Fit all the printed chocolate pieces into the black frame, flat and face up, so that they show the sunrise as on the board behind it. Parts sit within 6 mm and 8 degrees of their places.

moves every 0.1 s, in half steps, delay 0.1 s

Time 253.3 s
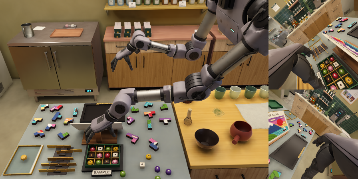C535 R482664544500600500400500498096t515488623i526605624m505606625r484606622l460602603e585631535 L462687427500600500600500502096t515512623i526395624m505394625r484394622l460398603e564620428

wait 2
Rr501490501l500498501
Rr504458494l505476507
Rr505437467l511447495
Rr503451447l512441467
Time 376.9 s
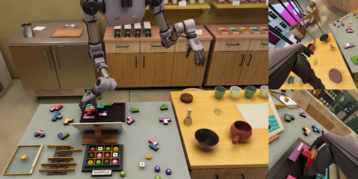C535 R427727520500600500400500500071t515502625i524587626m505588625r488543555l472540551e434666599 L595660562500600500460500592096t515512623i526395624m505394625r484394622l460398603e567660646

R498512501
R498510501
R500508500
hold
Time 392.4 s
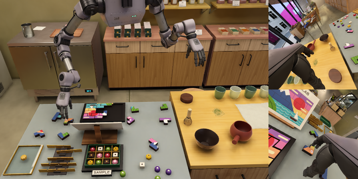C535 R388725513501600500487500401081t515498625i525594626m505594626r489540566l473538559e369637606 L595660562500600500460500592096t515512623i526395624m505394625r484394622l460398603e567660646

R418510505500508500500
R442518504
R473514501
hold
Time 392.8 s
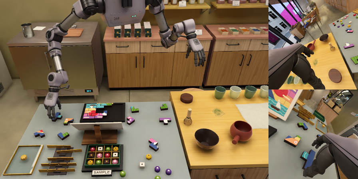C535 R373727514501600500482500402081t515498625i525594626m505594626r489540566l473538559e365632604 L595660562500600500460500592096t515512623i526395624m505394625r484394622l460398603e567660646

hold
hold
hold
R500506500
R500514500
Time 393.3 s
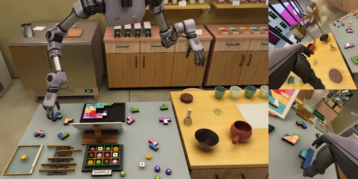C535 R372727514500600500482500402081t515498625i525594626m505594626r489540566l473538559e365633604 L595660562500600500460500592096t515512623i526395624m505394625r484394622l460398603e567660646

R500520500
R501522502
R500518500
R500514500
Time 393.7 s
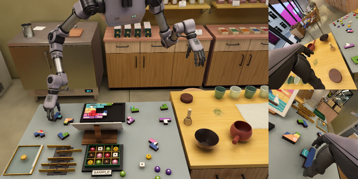C535 R372731514500600500482500402081t515498625i525594626m505594626r489540566l473538559e368637604 L595660562500600500460500592096t515512623i526395624m505394625r484394622l460398603e567660646

hold
hold
hold
hold
hold
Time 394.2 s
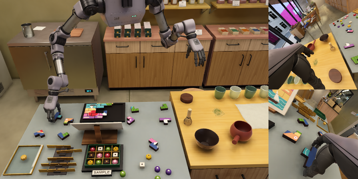C535 R372732514500600500482500402081t515499625i525594626m505594626r489540566l473538559e369638604 L595660562500600500460500592096t515512623i526395624m505394625r484394622l460398603e567660646

Rt500503500i500498500m500497500
Rt500504500i500497500m500495500
Rt500504500i500497500
Rt500504500i500497500m500495500
Rt500499500i500497500m500500499
Ri500497500
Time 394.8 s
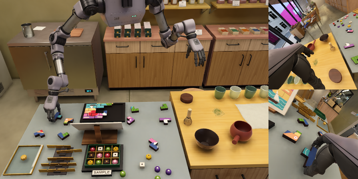C535 R372732514500600500482500402073t515502624i524590626m505590625r489540566l473538559e369638604 L595660562500600500460500592096t515512623i526395624m505394625r484394622l460398603e567660646

Ri500496500m500501500
Rt500504500i500501500m500498500
Rt500510500i500499500m500495500r500500498l500500498
Rt500511500i500498500m500495500r500500497
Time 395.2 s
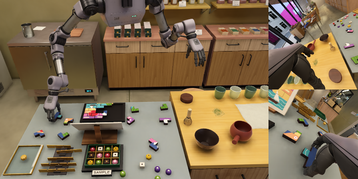C535 R372732514500600500482500402072t515503624i524590626m505590625r489540566l473538559e369638604 L595660562500600500460500592096t515512623i526395624m505394625r484394622l460398603e567660646

R500496500i500495500m500494500r500500497l500500497
R500490500t501509500i500494500m500493500r500500497
R500480500r500500497l500500498
R500470500r500500497l500500498
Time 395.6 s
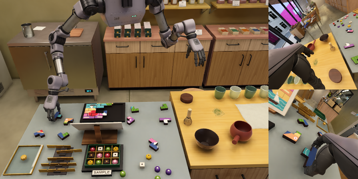C535 R372730514500600500482500402070t515503624i524589625m505589625r489540561l473538556e367636604 L595660562500600500460500592096t515512623i526395624m505394625r484394622l460398603e567660646

R500468500
R500476500i500496500m500495499r500501497l500501498
R506484501501496502500
R518486504500490500500r500501498l500501498
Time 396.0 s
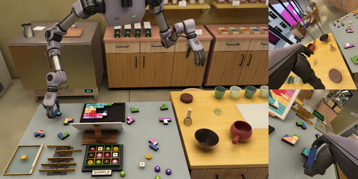C535 R373725514500600500483500401070t515503624i524589625m505588625r488541558l473538553e363631603 L595660562500600500460500592096t515512623i526395624m505394625r484394622l460398603e567660646

R532488506500480500500
R549494508500470500500m500495500r500501498l500501498
R557498509500464500500
R563500510500460500500
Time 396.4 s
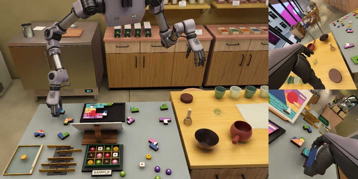C535 R382724515500600500502500400071t515503624i524589625m505589625r488542556l472540551e363630605 L595660562500600500460500592096t515512623i526395624m505394625r484394622l460398603e567660646

R560500509500460500500
R560500509500462500500
R560500509502462499500
R561500511502462499500
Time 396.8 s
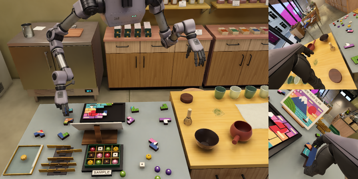C535 R394724518500600500529500404071t515503624i524589625m505589625r488542555l472540551e365633606 L595660562500600500460500592096t515512623i526395624m505394625r484394622l460398603e567660646

R560498509500462500500
R560498509500462500500
R560500509500460500500
R560500509502460499500
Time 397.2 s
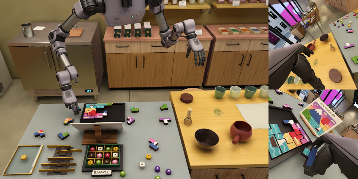C535 R407724520499600500554500416071t515503624i524589625m505589625r488542555l472540551e368637606 L595660562500600500460500592096t515512623i526395624m505394625r484394622l460398603e567660646

R560500509502460499500
R560498509500462500500
R560498509500462500500
R560500512500462500500
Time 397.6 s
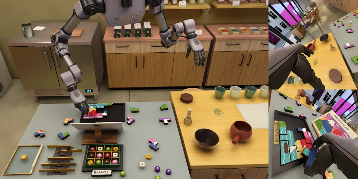C535 R419724522499600500574500433071t515503624i524589625m505589625r488542555l472540551e373641605 L595660562500600500460500592096t515512623i526395624m505394625r484394622l460398603e567660646

R560500509502460499500
R560500509502460499500
R559498508500462500500
R560500509500462500500
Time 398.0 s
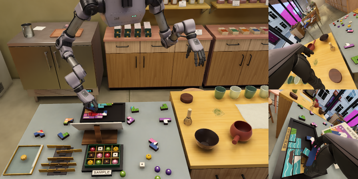C535 R431724524499600500590500457071t515503624i524589625m505589625r488542555l472540551e380648603 L595660562500600500460500592096t515512623i526395624m505394625r484394622l460398603e567660646

R561500511502462499500
R560500509502462499500
R558500511500462500500
R560500509500462500500
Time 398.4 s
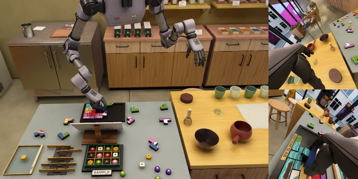C535 R444724526500600500598500483071t515503624i524589625m505589625r488542555l472540551e392656601 L595660562500600500460500592096t515512623i526395624m505394625r484394622l460398603e567660646

R554504509502468499500
R539510505502476499500
R521512504500486500500
R507508502
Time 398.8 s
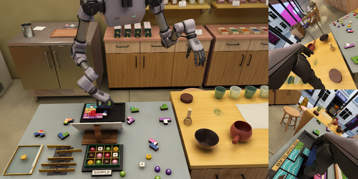C535 R452725528500600500600500501070t515503624i524589625m505589625r488542555l472540551e403661599 L595660562500600500460500592096t515512623i526395624m505394625r484394622l460398603e567660646

hold
Rt499510500r500501500l500501500
hold
hold
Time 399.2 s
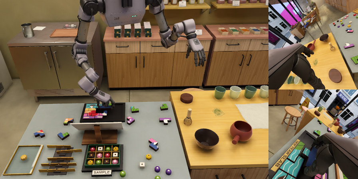C535 R452726528500600500600500501070t514503624i524589625m505589625r488543555l472540551e404661599 L595660562500600500460500592096t515512623i526395624m505394625r484394622l460398603e567660646

hold
Rt502510500m500494499
hold
hold
hold
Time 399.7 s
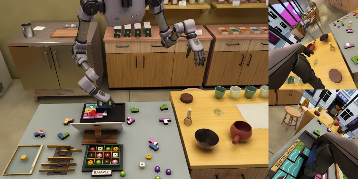C535 R452726528500600500600500501070t515503624i524589625m505588625r488543555l472541551e404661599 L595660562500600500460500592096t515512623i526395624m505394625r484394622l460398603e567660646

R500500503498500501500
R498502504
R500504503497500500500
R500506500
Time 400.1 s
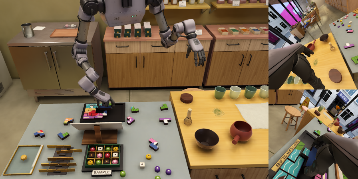C535 R452726528500600499600500501070t515503624i524589625m505588625r488543555l472541551e404661600 L595660562500600500460500592096t515512623i526395624m505394625r484394622l460398603e567660646

R500506500
R500508500
R500510500
R500512500
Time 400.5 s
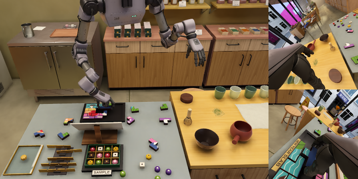C535 R452728528500600498600500501070t515503624i524589625m505588625r488543555l472541551e404662600 L595660562500600500460500592096t515512623i526395624m505394625r484394622l460398603e567660646

R500512500
R500510500
R500510500
R500508500
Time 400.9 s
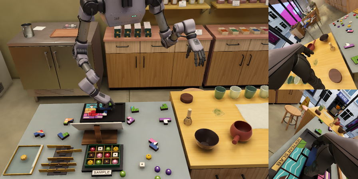C535 R452730528500600498600500501070t515503624i524589625m505588625r488543555l472541551e405662600 L595660562500600500460500592096t515512623i526395624m505394625r484394622l460398603e567660646

hold
R500502500
hold
Rt499510501
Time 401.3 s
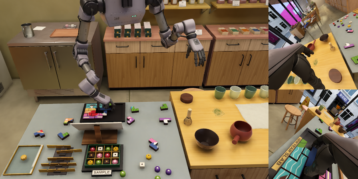C535 R452731528500600498600500501070t515503624i524589625m505588625r488543555l472541551e405662600 L595660562500600500460500592096t515512623i526395624m505394625r484394622l460398603e567660646

hold
hold
Rt501505500i500498500m500497500
R500502500t501500500i500501500m500499500
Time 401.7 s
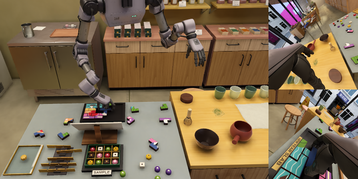C535 R452731528500600498600500501071t514503624i524589625m505588625r488543555l472541551e405662600 L595660562500600500460500592096t515512623i526395624m505394625r484394622l460398603e567660646

Rt501500500m500501500
Rt500499500i500501500
Ri500501500m500501500
R500500500t500499500i500502500m500501500
R500498500t500497500i500504500m500504500
R500494500m500503500
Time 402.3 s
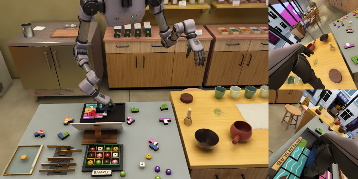C535 R452731528500600498600500501077t515500624i525592625m505591625r488543555l472541551e405662600 L595660562500600500460500592096t515512623i526395624m505394625r484394622l460398603e567660646

R500484500t500499500r500498504l500498503
R500476500t500501500m500501500r500499505l500499504
R500482500r500499505l500499504
Rr500499505l500499504
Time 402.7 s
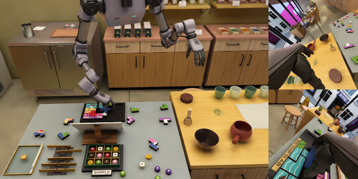C535 R452727528500600498600500501080t515499624i525594625m505594625r488542560l473539555e404661600 L595660562500600500460500592096t515512623i526395624m505394625r484394622l460398603e567660646

Rr500499505l500499504
Rr500499504l500499503
R496498498500504500500t500502500i500498500m500498500l500499502
R480490490503516500500t500506500i499494500m500494500
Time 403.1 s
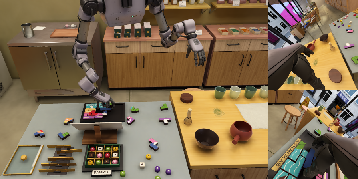C535 R452727528500600498600500500078t515500624i525593625m505593625r489540566l473538559e404661600 L595660562500600500460500592096t515512623i526395624m505394625r484394622l460398603e567660646

R460484478503530500500t500509500i499491500m500491500
R435486464503548500500t500506500i499495500m500495500
R416494456500562500500t500505500i499495500m500495500
R406500453500568500500t500501500i500499500m500499500
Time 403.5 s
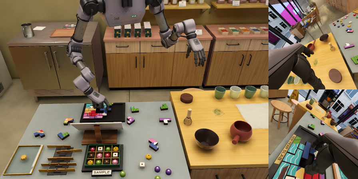C535 R440725521499600500595501470062t515508624i524585625m505585625r489540566l473537559e391655600 L595660562500600500460500592096t515512623i526395624m505394625r484394622l460398603e567660646

R405500452500570500500t500505500i500497500m500497500l500500499
R406500449498572501500t500501500m500499500l500501500
R406500449498572501500t500502500i500499500
R404502450497572500500t500506500i500497500m500497500r500500499l500500499
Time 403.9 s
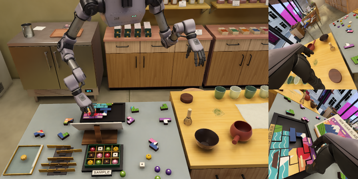C535 R421725511500600501569501428057t515511624i524583625m505583625r489540566l473538559e379648599 L595660562500600500460500592096t515512623i526395624m505394625r484394622l460398603e567660646

R404500450498572501500t500502500i500499500m500499500r500499500l500499500
R404500450498572501500t500499500r500500501
R406500449498572501500r500500501l500500501
R406502449498572501500
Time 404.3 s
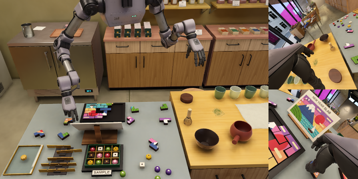C535 R402725501501600501525501403055t515512624i524582625m505582625r489540566l473537559e376645597 L595660562500600500460500592096t515512623i526395624m505394625r484394622l460398603e567660646

R407502450500572503500
R403502448498574504500
R406500449498572504500
R407500450500572503500
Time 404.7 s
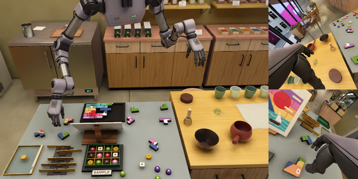C535 R382725491500600500475500403055t515512624i524582625m505582625r489540566l473537560e378647590 L595660562500600500460500592096t515512623i526395624m505394625r484394622l460398603e567660646

R406500449500572503500
R404502450500572503500
R408502452500570503500
R428510462500556503500
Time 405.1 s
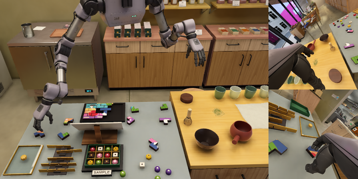C535 R363725480500600500432500427055t515512624i524582625m505582625r489540566l473537560e384649576 L595660562500600500460500592096t515512623i526395624m505394625r484394622l460398603e567660646

R452516474501538502500
R477516490501520502500
hold
hold
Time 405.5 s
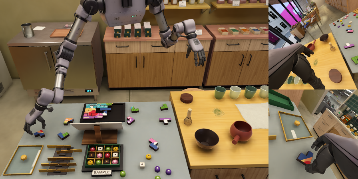C535 R357727477500600500420500440055t515512624i524582625m505582625r489540566l473537560e389649568 L595660562500600500460500592096t515512623i526395624m505394625r484394622l460398603e567660646

hold
hold
R502508499
R502514499
R503520500
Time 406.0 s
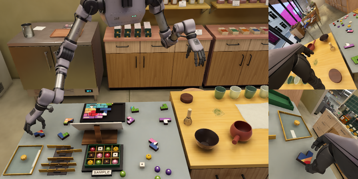C535 R357728477500600500420500440055t515512624i524582625m505582625r489540566l473537560e391650567 L595660562500600500460500592096t515512623i526395624m505394625r484394622l460398603e567660646

R501520502
R500518500
R499514498
R500508500
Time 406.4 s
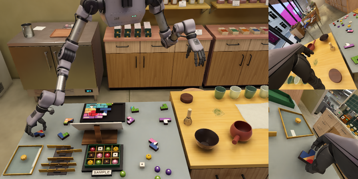C535 R357732477500600500420500440055t515512624i524582625m505582625r489540566l473537560e394651565 L595660562500600500460500592096t515512623i526395624m505394625r484394622l460398603e567660646

hold
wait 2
Rt500504500i500497500m500497500
Rt500505500i500495500m500495500
Rt500505500i500495500
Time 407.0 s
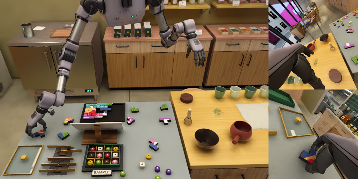C535 R357732477500600500420500440052t515513624i523580625m505581625r489540566l473537560e394651565 L595660562500600500460500592096t515512623i526395624m505394625r484394622l460398603e567660646

Rt500504500i500495500m500495500
Rt500499500i500501500m500495500
Rt500503500i500499500m500499500
Rt501508499i500497499m500499499r500500498l500500498
Rt501512499i500495500m500498499r500500497
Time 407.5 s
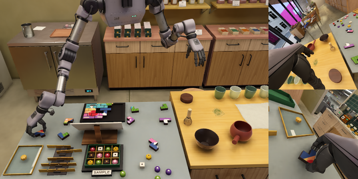C535 R357732477500600500420500440047t515515624i523577625m505577625r489540566l473538559e394651565 L595660562500600500460500592096t515512623i526395624m505394625r484394622l460398603e567660646

R500496500t500510499r500500497l500500497
R500490500i500494499m500495499r500500497
R500480500r500500497l500500498
R500470500t501509499r500500497l500500498
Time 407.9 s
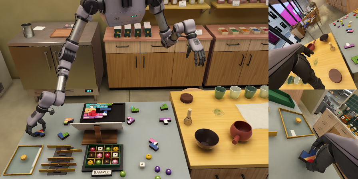C535 R357730477499600500420500440045t514516624i523576625m505577625r489540561l473538556e392650566 L595660562500600500460500592096t515512623i526395624m505394625r484394622l460398603e567660646

R500468500r500500497l500500498
R497474500
R500484500499492498500r500501497l500501498
R500494500499476498500
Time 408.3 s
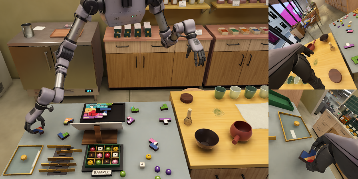C535 R357725477500600500421500438045t515516624i523576625m505577625r488541558l473538554e388649569 L595660562500600500460500592096t515512623i526395624m505394625r484394622l460398603e567660646

R498498501500450500500
R498500501502422499500r500501499l500501498
R499500498500414500500
R499498498499422498500
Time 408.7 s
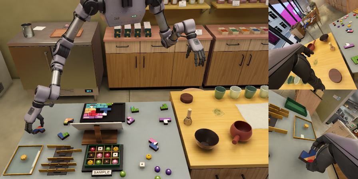C535 R357725477500600501457500410045t515516624i523576625m505577625r488542556l472539551e380645573 L595660562500600500460500592096t515512623i526395624m505394625r484394622l460398603e567660646

R500498500499430498500
R498498501500436500500
R497500500500438500500
R502498499500438500500
